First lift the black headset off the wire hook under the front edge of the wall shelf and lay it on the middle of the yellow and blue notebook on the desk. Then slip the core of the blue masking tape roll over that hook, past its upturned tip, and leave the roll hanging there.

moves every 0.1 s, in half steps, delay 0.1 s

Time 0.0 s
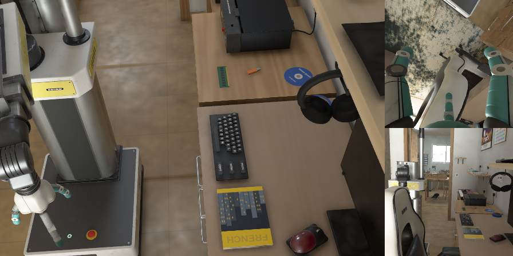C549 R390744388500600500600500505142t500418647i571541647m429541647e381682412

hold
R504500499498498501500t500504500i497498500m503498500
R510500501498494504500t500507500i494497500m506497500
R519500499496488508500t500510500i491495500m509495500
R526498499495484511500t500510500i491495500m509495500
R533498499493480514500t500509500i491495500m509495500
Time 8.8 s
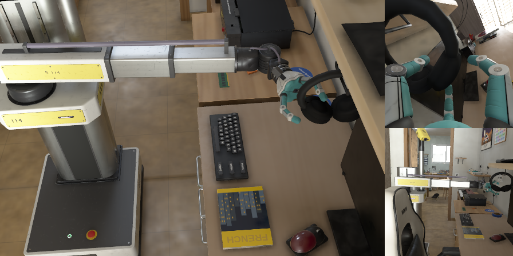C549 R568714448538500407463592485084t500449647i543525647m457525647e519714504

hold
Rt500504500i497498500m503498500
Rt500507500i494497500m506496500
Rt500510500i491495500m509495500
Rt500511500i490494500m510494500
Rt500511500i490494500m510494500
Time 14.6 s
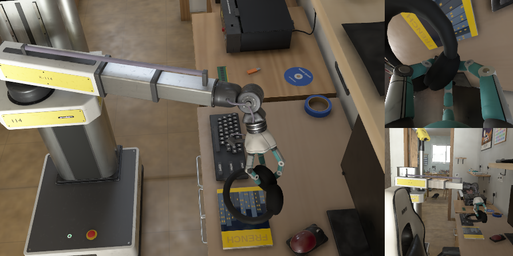C549 R539768435521588457582508557042t500464647i522512645m477512645e502713468

R492508488517518489500
R494504492513514491500
R497502495510510493500
R495502496507508496500
R496500498503506498500
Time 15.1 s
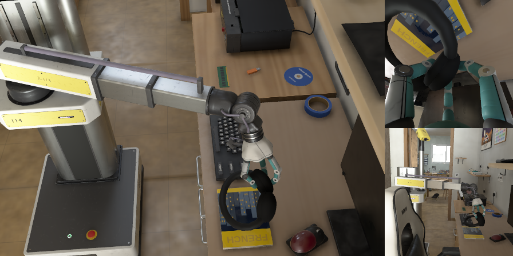C549 R538770433524591467589492545042t500464647i522512645m477512645e498713460

hold
hold
R500500500
R500508500e498510501
R500524500e498526501
R500542500e499538498
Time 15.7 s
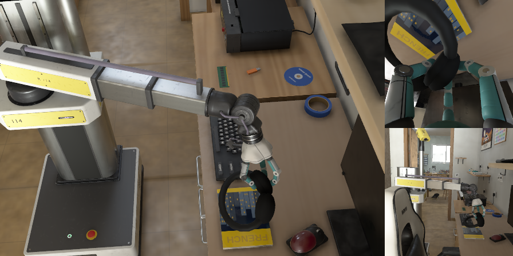C549 R537771433524592468590491543042t500464647i522512645m477512645e498714459

R500552500e502544496
R498556501e502546496
R498554501e501544497
R498546501e498544501
R500534500e494538506
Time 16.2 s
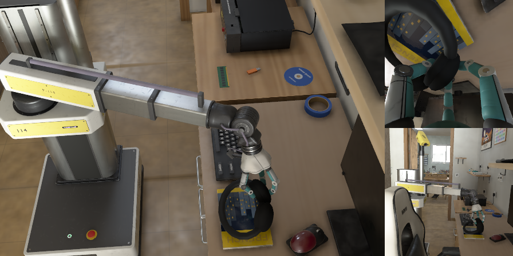C549 R537784433524592469590491543042t500464647i522512645m477512645e498726459

hold
hold
hold
hold
R498500501502500499500t500523492i490489495m511489494
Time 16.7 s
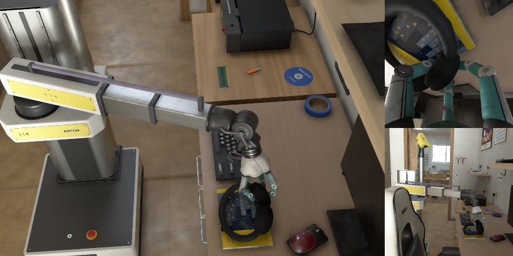C549 R537787433524591468590492543042t500464647i522512645m477512645e498731460

Rt500511497i496494498m504494498
Rt500499500i500499500m500499500
Ri501500500m499499500
Rt500499500m499500500
Ri501500500m498500500
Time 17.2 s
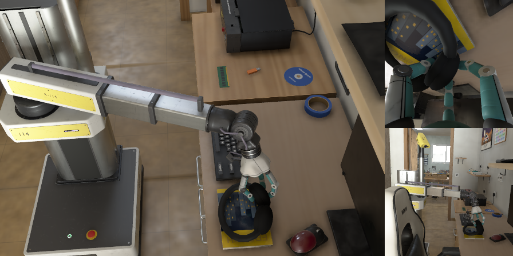C549 R537787433524592468590491543046t500461647i524513646m476513646e498731459

Rt500499500i502501500m498500500
Rt500495500i506503500m494503500
Rt500491499i513507500m489507500
Rt500489500i514508501m486509501
Rt500493500i511507501
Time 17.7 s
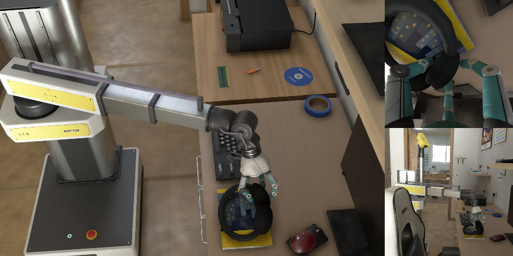C549 R537787433525592468590491543062t500455647i532518646m469517646e498731459

Rt500498500
Rt500501500i503502500m497502500
Rt500502500
Rt500502500i501501500m499501500
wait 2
R500498500
R500488500e500488500
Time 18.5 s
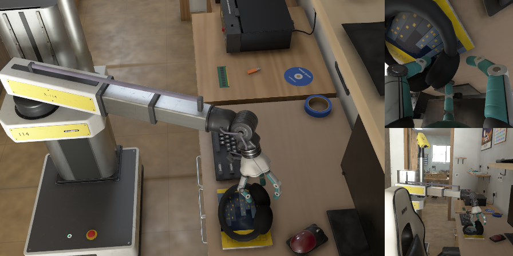C549 R537787433525592468590491543077t500453647i540523647m460523647e498731459

R500470500e500472500
R500454500e498458501
R500446500e496454505
R500444500e496456505
R499448498e497456502
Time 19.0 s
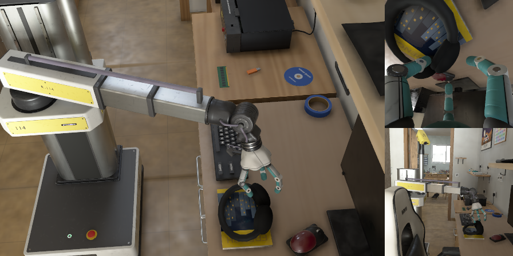C549 R537778433525591468590491543077t500453647i540523647m460523647e498723460

R499458498e502458496
R500476500
R500494500500500500500
hold
hold
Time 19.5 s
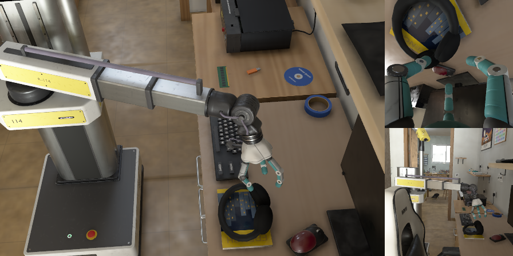C549 R537771433525591468590491543077t500453647i540523647m460523647e498714459

hold
R507500514500496500500t500501500i499499500m501500500
R516500530500490500500t500505500i496498500m504498500
R526500545498486501500t500508500i493496500m507496500
R532500555499482503500t500510500i491495500m509495500
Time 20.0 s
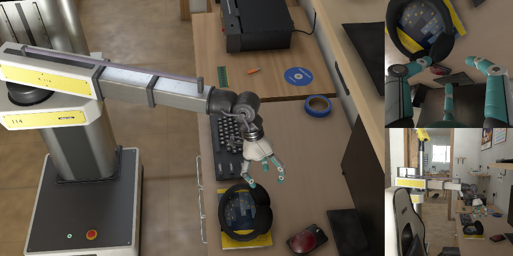C549 R540771437526591469588491547073t500455647i539522647m461522647e499715462

R541500571499478503500t500511500i490494500m510494500
R545500581499476503500t500511500i489494500m511494500
R547500589499474503500t500505499i494497499m506497499
R549502590499472503500t500516495i481489492m519489492
R550500589499472503500t500502500i499499500m501499500
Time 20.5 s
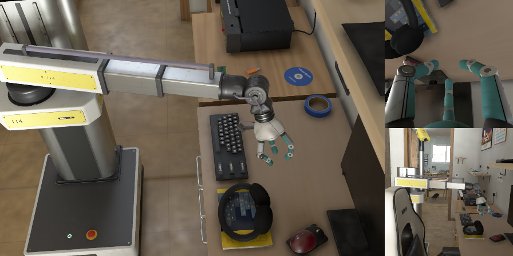C549 R551771458530592474575494565044t500469646i526515646m474515646e507715476

R550500589499472503500t500504500i495497499m505497499
R551502591499472503500t500511496i486492494m514492494
R550502589501472502500t500498501i504502502m496502502
R550502589501472502500
R550500589499472503500
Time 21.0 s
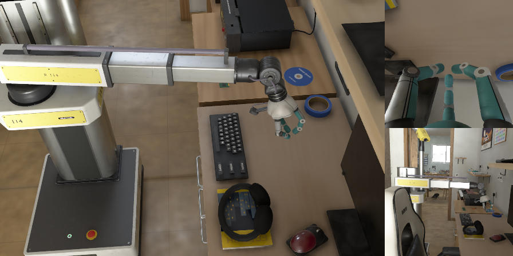C549 R565772483533593482556496583021t500479644i515509643m485509643e518715493

R551502591499472503500
R550502589499472503500
R549500590499472503500
R549500590499472503500
R550502589499472503500
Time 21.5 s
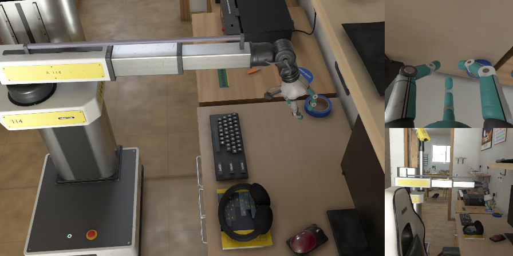C549 R579772508534593490533499595039t500472646i524514647m476514647e531715511

R552502588501472502500
R552502588501472502500
R550500589499472503500
R547500584499474503500
R542500578499476503500
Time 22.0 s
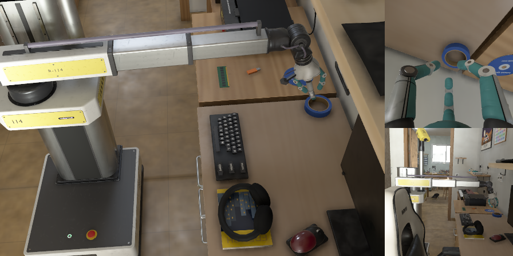C549 R592773532533594498507500600039t500472646i524514647m476514647e545715527

R536500565499480503500
R528500553500484500500
R522500536500488500500
R515500526500492500500
R507500514
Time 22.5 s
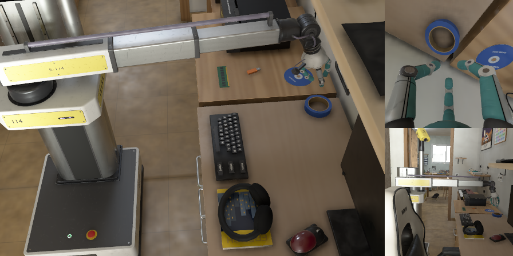C549 R601773547532595502491500600039t500472646i524514647m476514647e556714539

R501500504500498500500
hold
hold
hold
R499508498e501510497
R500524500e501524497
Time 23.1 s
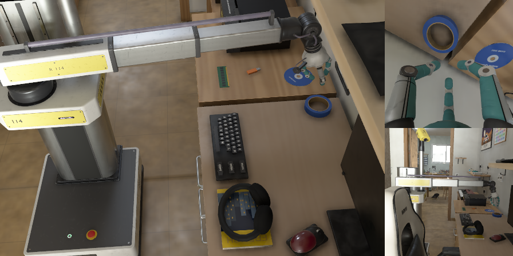C549 R601773548532595503490500599039t500472646i524514647m476514647e557714541

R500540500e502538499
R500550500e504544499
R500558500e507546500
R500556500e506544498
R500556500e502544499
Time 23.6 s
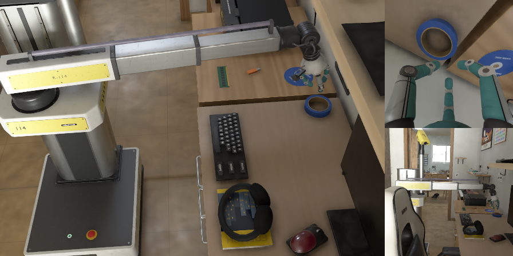C549 R601783548531595503490500600039t500472646i524514647m476514647e557724541

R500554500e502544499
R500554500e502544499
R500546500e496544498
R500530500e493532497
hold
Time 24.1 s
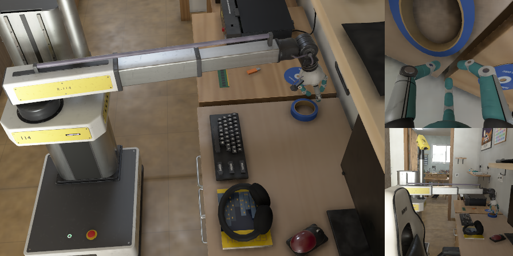C549 R601795548531595503490500600039t500472646i524514647m476514647e557737541

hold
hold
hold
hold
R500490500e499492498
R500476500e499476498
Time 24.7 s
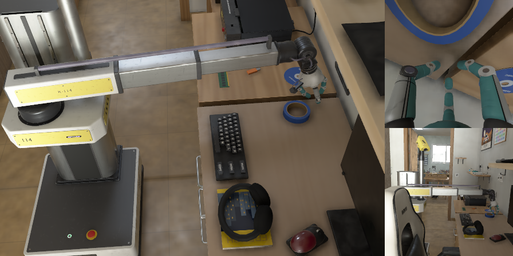C549 R601797548532595503490500600039t500472646i524514647m476514647e557738541

R497464499e499464498
R497464499e499464498
R500474500e500474500
hold
hold
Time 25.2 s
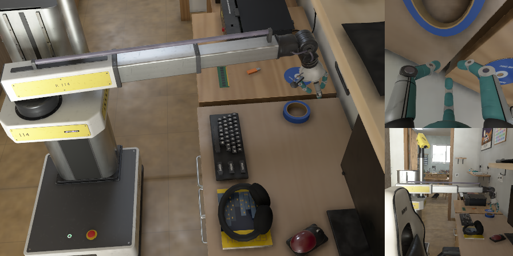C549 R601789548532595503490500600039t500472646i524514647m476514647e557731541

hold
hold
R471500493
R441500484500502500500
R422498478
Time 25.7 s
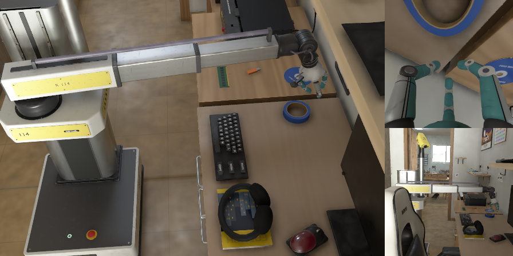C549 R599789547532595503490500600039t500472646i524514647m476514647e555731540

R421500479501502502500
R429500480
R444500485
R468500492
R489500498
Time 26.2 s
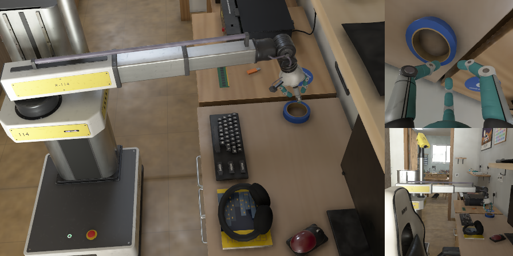C549 R580789542531595503491500600039t500472646i524514647m476514647e536731535

hold
R502500499
hold
hold
R500504500
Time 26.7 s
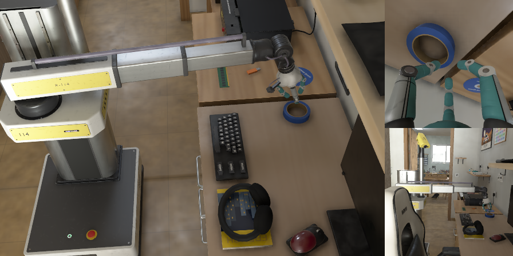C549 R579789542531595503491500600039t500472646i524514647m476514647e535731535

R500516500e499518503
R500532500e499532503
R500538500e499538503
R500530500e499530503
Re500514500
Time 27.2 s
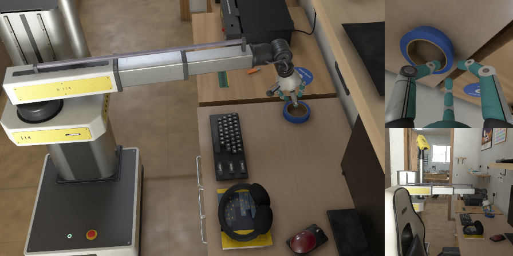C549 R579795542531595503491500600039t500472646i524514647m476514647e535737535

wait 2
R500500500
hold
Rt500501500i498499500m502499500
Rt500505500i495497500m505497500
Rt500508500i492496500m508496500
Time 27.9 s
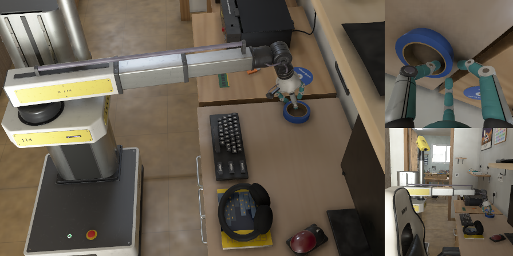C549 R579797542531595503491500600038t500473646i523514647m476513647e535738535

Rt500511500i490495500m509495500
Rt500511500i490494500m510494500
Rt500502499i496497498m504498498
Rt500510495i487492492m514492492
Rt500518489i477486483m523486483
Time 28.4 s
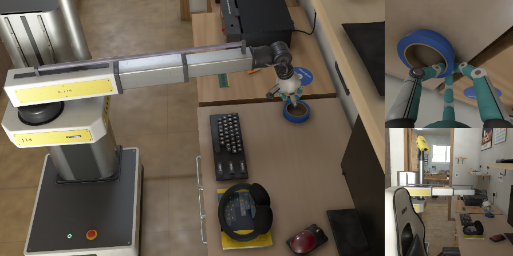C549 R579797542531595503491500600015t500483646i513508646m487508646e535738535

Rt500525485i473484478m528483478
Ri480486484m523483481
Rt500525485i483485486m521483482
Ri484485486
Ri484484486m520482482
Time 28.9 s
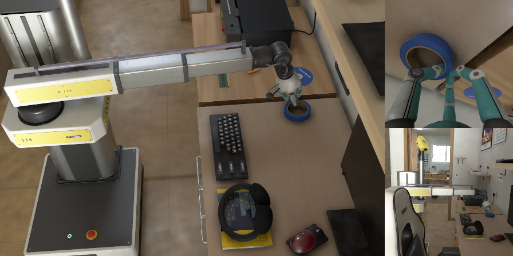C549 R579797542531595503491500600005t500485645i504506642m493507643e535738535

hold
R500494500
R500482500t500525484i485483486m519481482e498482501
R498466501e498468501
R497454499t500524485i486483487e497458502
R499444498e494454502
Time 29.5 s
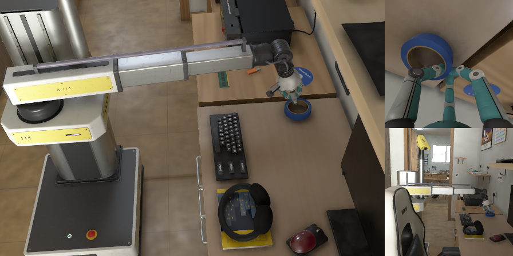C549 R579793542531595503491500600005t500485645i504506642m493506643e535735535

R500442500i487483488m519480483e494456502
R500444500e496456501
R500442500e498456501
R500446500i488483487m518480482e498456501
R500444500t500525484i489483488e498456501
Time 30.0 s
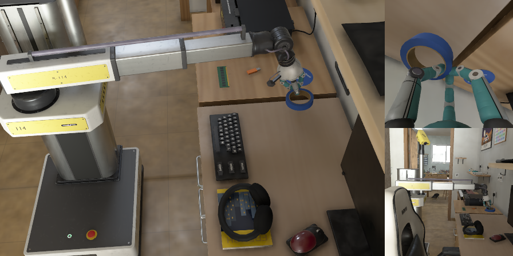C549 R579780542533595503491500600005t500485645i504505643m493506644e534722535

R500444500e498456501
R500442500e497456502
R500444500i490483489m517480483e498456501
R500446500e498456501
R499450498i491482490e501456502
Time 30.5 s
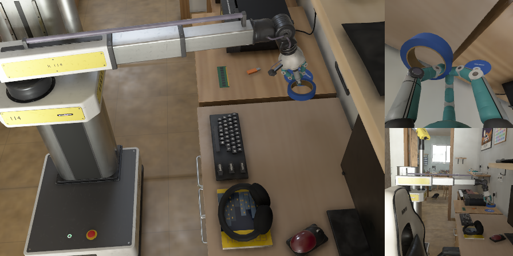C549 R579768542533594503491500600005t500485645i504505643m493506644e534709535

R499458498e506458501
R500474500e504474502
Rt499526483i492482490m516479483
hold
Ri494482491
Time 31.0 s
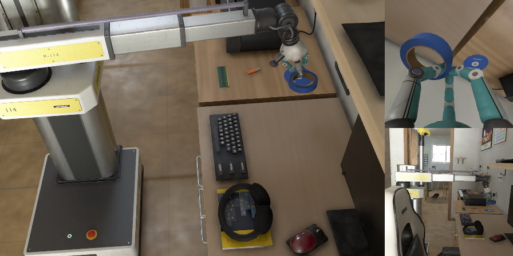C549 R579759542531595503491500600005t500485645i504505643m492505644e535701535

hold
hold
R499498488493500500500i495482492m515479484
R499498474487500499500
R499498462480500499500
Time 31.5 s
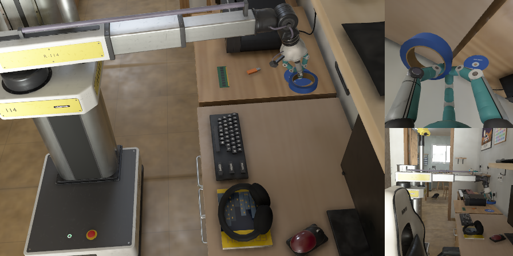C549 R579760541531595501491502600005t500484645i505504643m492505644e535701535

R501496451474500498500t499527482i496482492m514479484
R503490443469500497500
R503484433464500497500
R501480430463500498500
R501474430461500500500
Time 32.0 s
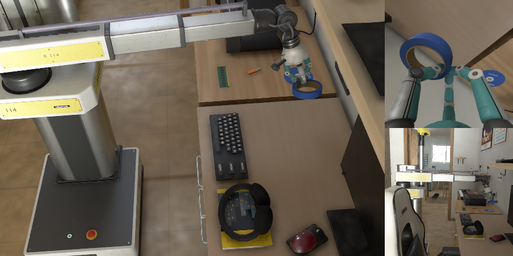C549 R580758526533592478492526596005t500484645i505504643m492505644e534701535

R500468432460502498500
R501464434462502497500
R501460437462500497500t499528482i497483493
R500456440460500498500
R500452442460502498500
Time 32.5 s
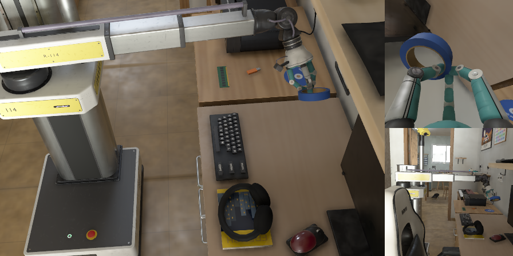C549 R580749507534578447493558581005t500484645i505504643m492505644e534701534

R499448445462502497500
R498442451462502497500
R498438453462502497500t499528481
R498436458462502497500
R498432461462502497500
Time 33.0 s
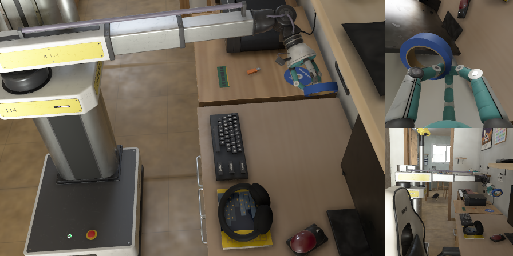C549 R580734492535553423496583556005t500484645i505504643m492505644e533701534

R495430467460502498500
R495428472462502497500
R496426476462504497500
R494426480462504497500
R495428482464502497500
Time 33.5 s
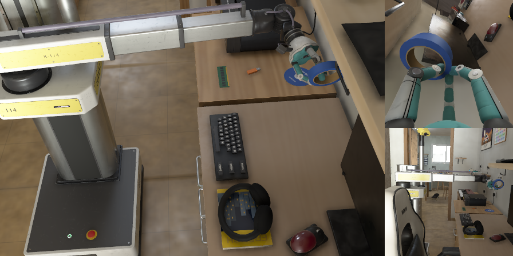C549 R579715483534522409499597523005t500484645i505504643m492505644e533701534

R494434477468502495500
R495448467474502498500t499528481i498483494m513479485
R497462456482502498500
R500476447489500498500t499529481
R501488444494500499500t499529480
